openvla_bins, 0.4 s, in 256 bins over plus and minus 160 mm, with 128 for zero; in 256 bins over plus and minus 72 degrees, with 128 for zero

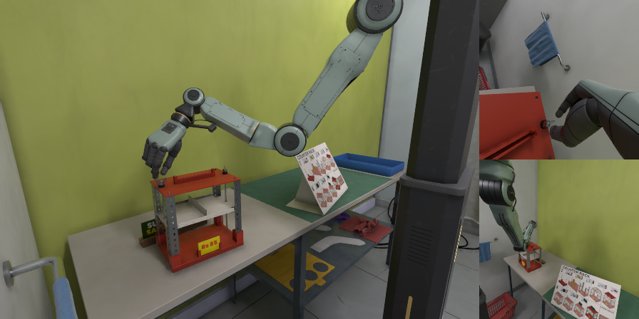R -251 40 784, -33 90 29, -33 18 -93, 10, tips 19 36 148, 21 77 150, 8 53 89, -14 48 80. Base. Camera 528, -2 -97 -24

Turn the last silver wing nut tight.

129 142 132 128 112 126 22 128 128 128 128 128 128 128 128 128 128 128 128 128 128 128
